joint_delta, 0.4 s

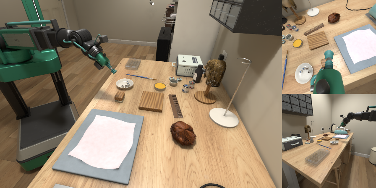R joints -32 97 52 44 0 -45 -6, 664 387 900, 68 42 -60, 58 -81 9, 40. Torso joints 441. Camera 1188 177 1190, -68 44 -58, 53 85 3

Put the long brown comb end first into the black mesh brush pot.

R464519555555505359479500
